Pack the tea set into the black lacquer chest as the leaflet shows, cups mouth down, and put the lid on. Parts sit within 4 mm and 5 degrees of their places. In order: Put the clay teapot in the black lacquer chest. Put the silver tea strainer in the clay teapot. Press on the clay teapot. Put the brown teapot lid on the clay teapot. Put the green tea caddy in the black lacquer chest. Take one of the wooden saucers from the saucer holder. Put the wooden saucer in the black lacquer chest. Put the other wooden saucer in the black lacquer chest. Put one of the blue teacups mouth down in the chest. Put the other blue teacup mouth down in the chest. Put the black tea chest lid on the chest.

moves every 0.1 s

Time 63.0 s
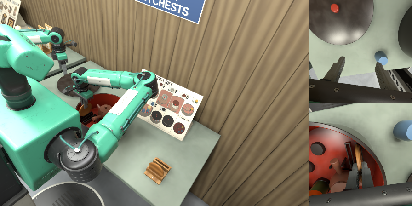C541 R426709459500600500418500557007e508629421 L385681503500600500557500418066e296638482

L502499497
R501499498
hold
hold
hold
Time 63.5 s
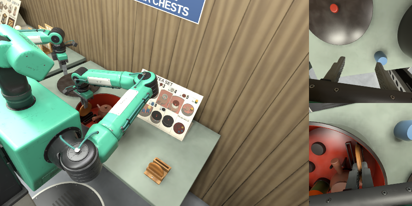C541 R426709459500600500418500557007e508629421 L386681502500600500557500418066e296638482

R500501499
R500503500
R500505500
R500505499
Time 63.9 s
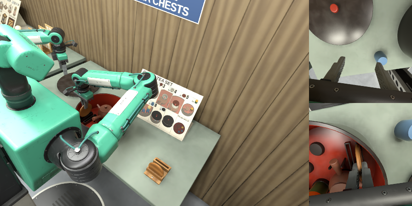C541 R426711460500600500418500557007e508630421 L386681502500600500557500418066e296638482

R500505499
R500504499
R501504499
R501505498
